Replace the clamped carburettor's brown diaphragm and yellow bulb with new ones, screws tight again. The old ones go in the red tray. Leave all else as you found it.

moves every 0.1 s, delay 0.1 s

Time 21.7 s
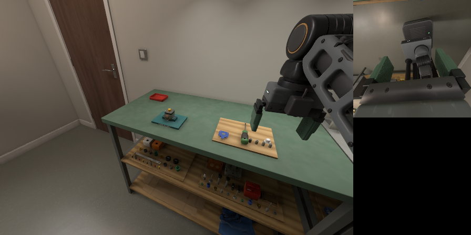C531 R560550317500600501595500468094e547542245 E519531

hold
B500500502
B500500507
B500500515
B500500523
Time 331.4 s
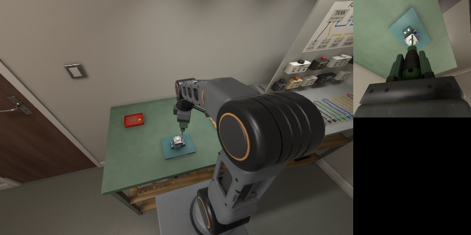C547 R508621354499600500482500402032e528537280 E485547

R501488502500477499500
R500488503500456500500
R498492504500447500500
R497497505499445500500
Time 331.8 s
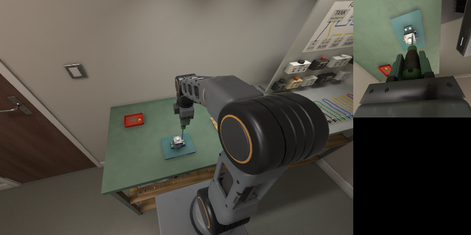C547 R508617355500600501525500403032e528537279 E485547

R495500505499445500500
R493500505500445501500
R491500505500445501500
R490500505500445500500
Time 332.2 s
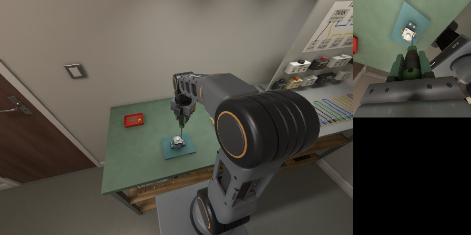C547 R506617357500600500588500453032e527537281 E485547

R489500505500444500500
R489500504500444500500
R489500503500445501500
R489500503500445501500
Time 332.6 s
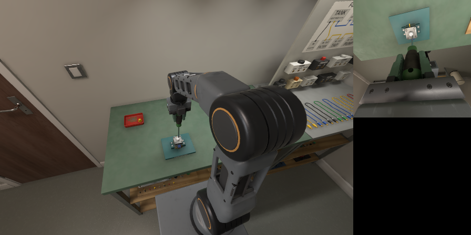C547 R501617359500600500594500534032e526538284 E485547

R489500503500445500500
R490500502500445500500
R491499501500444500500
R493499500500444500500
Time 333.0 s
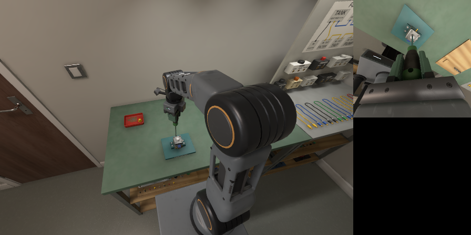C547 R496617360500600500539500592032e524538286 E485547

R494500499500445500500
R495500499500445500500
R498500498500445500500
R500500498500445500500
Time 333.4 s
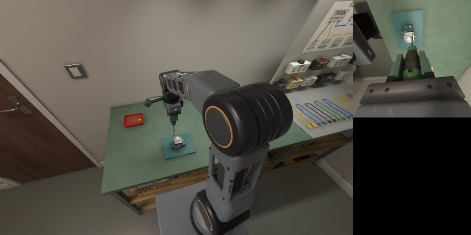C547 R494617360500600500459500591032e524538286 E485547

R502502498499444500500
R503503498499444500500
R504504499500445501500
R504504499500449501500
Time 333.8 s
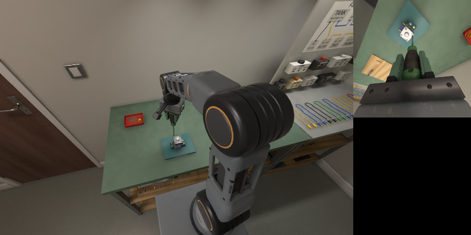C547 R495618359500600500405500531032e524538286 E485547

R502504499500468500500
R501504500500488500500
R500505500
R500506500
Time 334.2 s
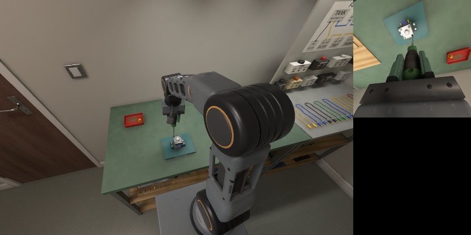C547 R496620359500600500400500492032e524538286 E485547

R500504500
R500503500
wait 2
R498503500500524499500
R497504500500549499500
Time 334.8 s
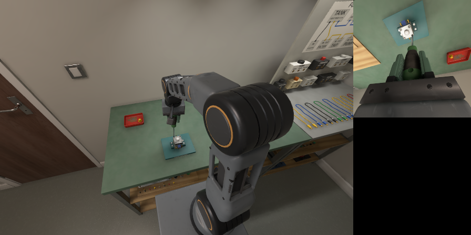C547 R495620359500600500400500492032e524538286 E485547

R496504501500559500500
R497504502500560500500
R497504503500560500500
R498504504500561500500
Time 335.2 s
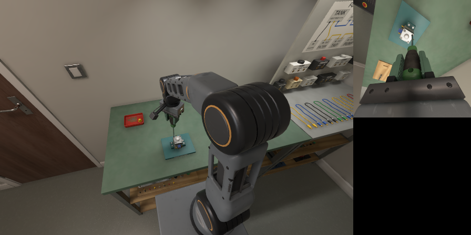C547 R494620360500600501424500565032e523539287 E485547

R499504504500561500500
R500504505500560500500
R500504505500560500500
R501504504500561500500
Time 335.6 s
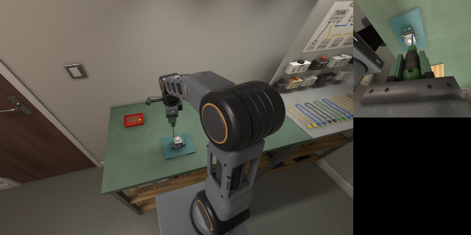C547 R493620361501600500502500600032e522539289 E485547

R502504504501561500500
R503504503501560500500
R504504503501560500500
R504504502501561500500
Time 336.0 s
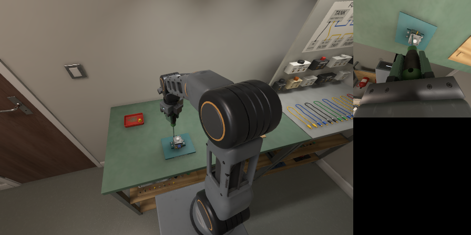C547 R494620363500600500579500561032e522539290 E485547

R504504501501561499500
R504504501501560499500
R504504500501560499500
R504504499501560499500
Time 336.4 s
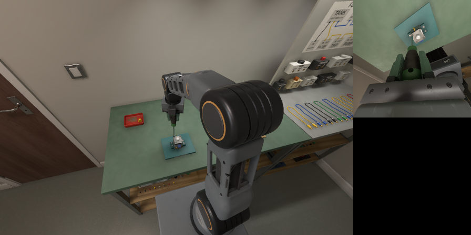C547 R496621363500600500597500477032e523539290 E485547

R504504498501561499500
R503504497501561499500
R502504497500560499500
R502503497500556499500
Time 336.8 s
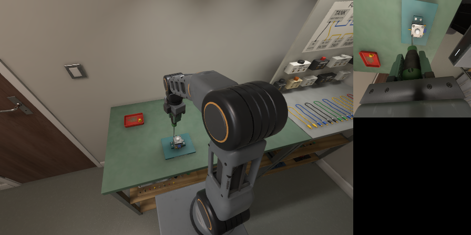C547 R497621362500600500543500410032e524539289 E485547

R501501498500536499500
R501498499500510499500
R501497502500478499500
R500498503500454500500
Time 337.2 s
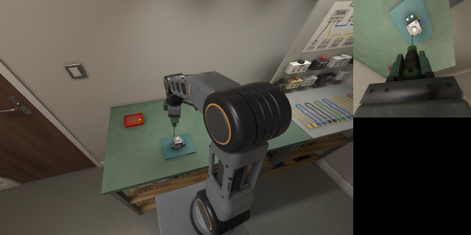C547 R497620361500600500493500400032e524539287 E485547

R499499504500443500500
R498500504500441500500
R497500503500441500500
R497500502500441500500
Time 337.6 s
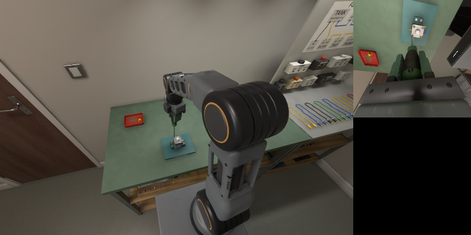C547 R497620362500600500565500424032e523539288 E485547

R497500502500440500500
R496500501500440500500
R496500500500441501500
R496500499500441501500
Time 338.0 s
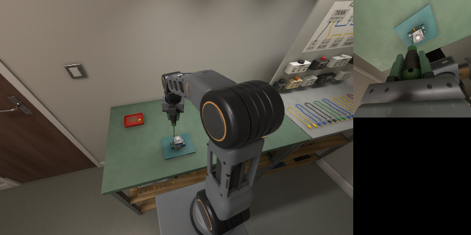C547 R495620363500600500600500503032e523539289 E485547

R497500498500441500500
R497500498500440500500
R497500497500440500500
R498499496500441501500
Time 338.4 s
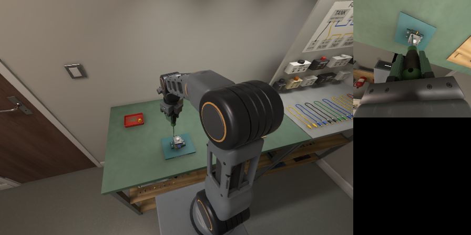C547 R494620362500600500561500579032e523539289 E485547

R499499496500441501500
R501500496500441500500
R502500496500441500500
R502500497500440500500
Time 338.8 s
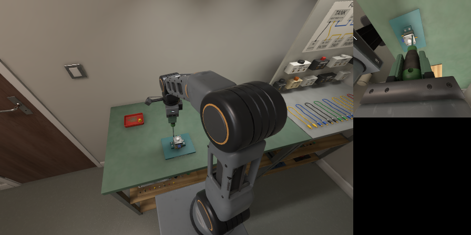C547 R493620361500600500478500597032e523539288 E485547

R502500497500440500500
R503500498500441500500
R504499498500441500500
R504500499500445500500
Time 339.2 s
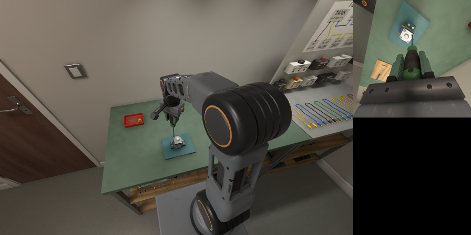C547 R494620359500600500410500544032e524539286 E485547

R502503500499465500500
R501505500499487500500
hold
R500504499500500500500
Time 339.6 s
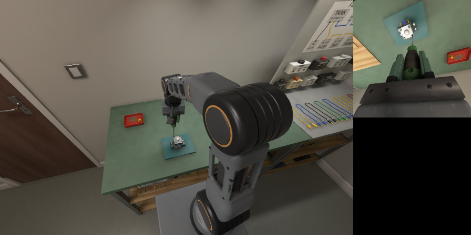C547 R495620359500600500400500492032e524539287 E485547

hold
R500504500
R500504500499505500500
R498504500500525500500
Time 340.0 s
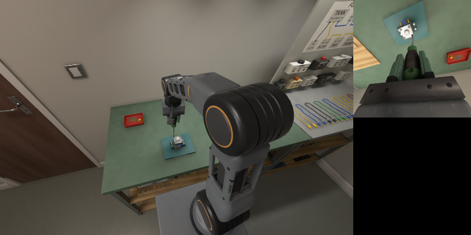C547 R495620359500600500400500492032e524538286 E485547

R497504500500547499500
R496504501500558499500
R497504502499560500500
R498504503500560500500
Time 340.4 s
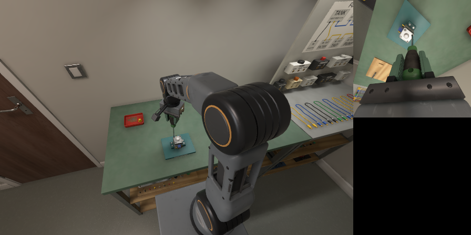C547 R494621360500600500417500556032e523539287 E485547

R498504503500561500500
R498504504500561500500
R499504505500560500500
R500504505500560500500
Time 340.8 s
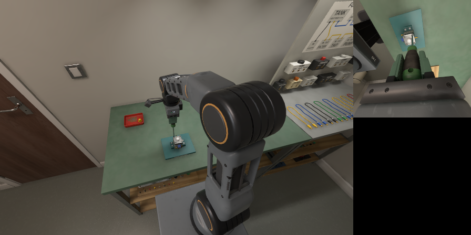C547 R493621361500600500492500600032e523539288 E485547

R501504504501561500500
R502504504501561500500
R503504504501561500500
R504504503501560500500
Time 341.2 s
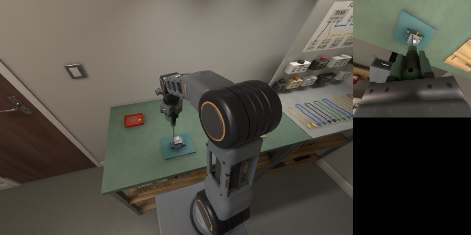C547 R494621363500600500572500569032e522539290 E485547

R504504502501560500500
R504504501501561499500
R504504501501561499500
R504504500501560499500
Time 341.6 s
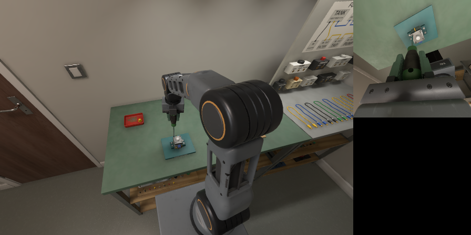C547 R496621363500600499599500488032e523539290 E485547

R504504499501560499500
R504504498501561499500
R503504497501561499500
R502504497501561499500
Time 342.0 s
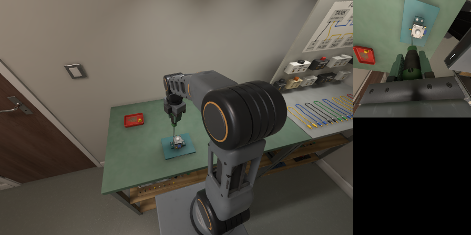C547 R497621362499600500553500415032e523539289 E485547

R501503497500556499500
R501500498500536499500
R501498499500510499500
R500497501500478499500
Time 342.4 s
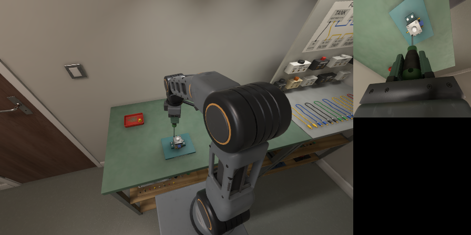C547 R497621361499600500492500400032e524539287 E485547

R500498503500454499500
R499499504500443500500
R498500504500441501500
R498500503500441501500
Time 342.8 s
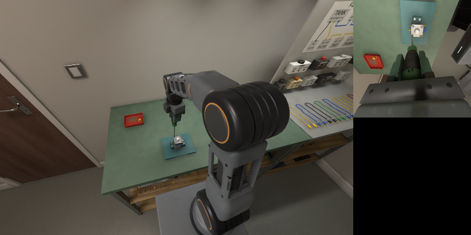C547 R497620362500600500556500417032e524539288 E485547

R497500503500441500500
R496500502500440500500
R496500501500440500500
R496500500500441500500
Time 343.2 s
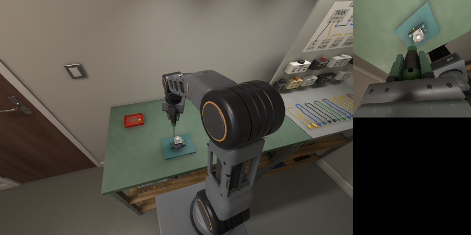C547 R496620363500600500600500491032e523539289 E485547

R496500499500441500500
R497500498500440500500
R497499497500440500500
R498499497500441500500
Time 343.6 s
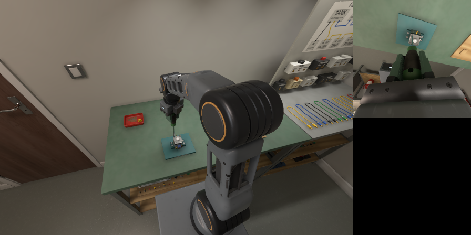C547 R494620362500600500569500572032e523539289 E485547

R498500497499441500500
R499500496499441500500
R500500496500441501500
R502500496500440501500
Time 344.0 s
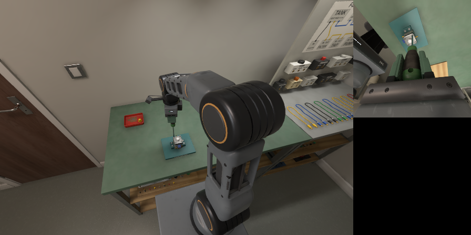C548 R493620361500600500489500599032e523539288 E485547

R502500496500440500500
R502499497500441500500
R503499498500441500500
R504500498500441500500
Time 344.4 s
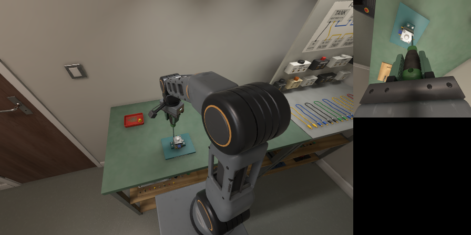C547 R494620359500600500416500554032e523539287 E485547

R504501499500444500500
R503503500500465500500
R501504500500487500500
R500505500
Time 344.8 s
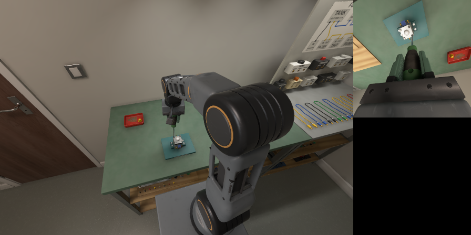C547 R495620359500600500400500492032e524538286 E485547

R500505500
hold
hold
R499505501500526500500
R497506501500550499500
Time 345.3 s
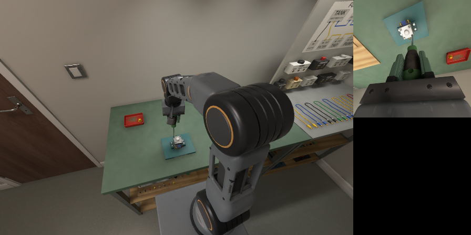C547 R495620359500600500400500495032e524538286 E485547

R496506502500559499500
R496506502500560500500
R497506503500561500500
R497506504500561500500
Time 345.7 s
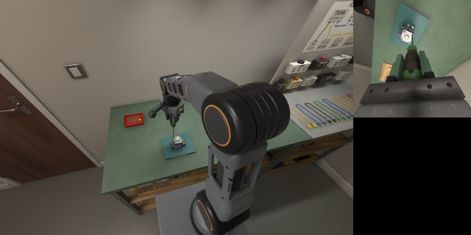C547 R494620360500600500432500573032e523539287 E485547

R498506504500561500500
R499506504501561500500
R500506504501561500500
R501506505501560500500
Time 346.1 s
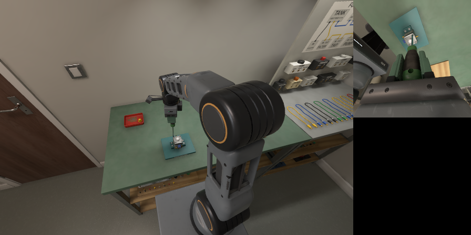C547 R493620361500600500514500599032e522539289 E485547

R502506505500560500500
R503506504501561500500
R504506503501561500500
R504506502501561499500
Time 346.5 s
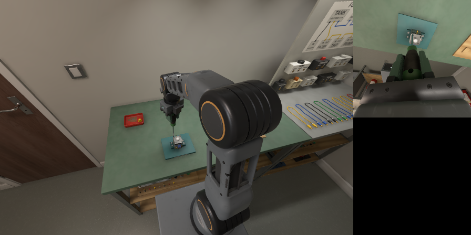C547 R494620363500600499586500552032e522539290 E485547

R504506501501561499500
R504506501501561499500
R504506500501561499500
R504506499500560499500
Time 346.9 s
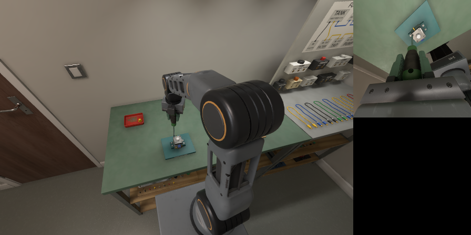C547 R496620363500600500594500466032e523539290 E485547

R504506498501560499500
R503506497501561499500
R502506496500561499500
R501505497500557499500
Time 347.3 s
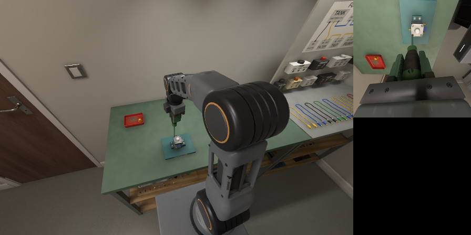C547 R497620362499600500533501406032e524539289 E485547

R501503498500536499500
R501500499500510499500
R500499501500479499500
R500500503500454499500
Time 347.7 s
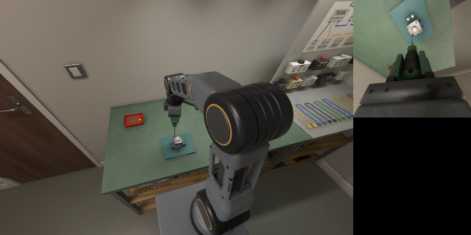C547 R498620361500600501498501400032e524539287 E485547

R499500504499443500500
R498500504499441500500
R497499503500441500500
R496500503500440501500
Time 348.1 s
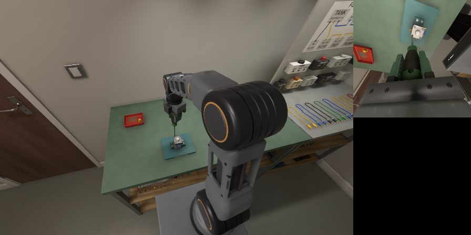C547 R497620362500600500573500431032e523539289 E485547

R497500502500440501500
R497500501500441500500
R496500500500441500500
R496500499500440500500
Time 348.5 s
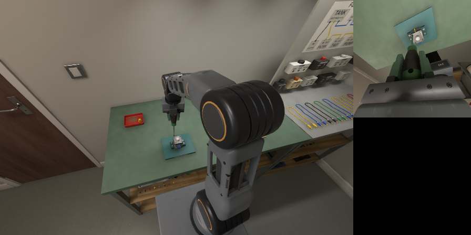C547 R495620363500600500599500513032e523539289 E485547

R496500498500440500500
R497500497500441500500
R497500496499441500500
R498500496499441501500
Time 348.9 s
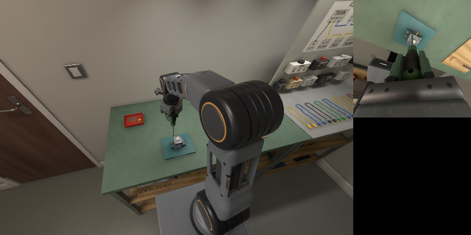C547 R494620362500600501552499585032e523539289 E485547

R500500496499441501500
R501500496500441500500
R501500496500440500500
R502500496500440500500
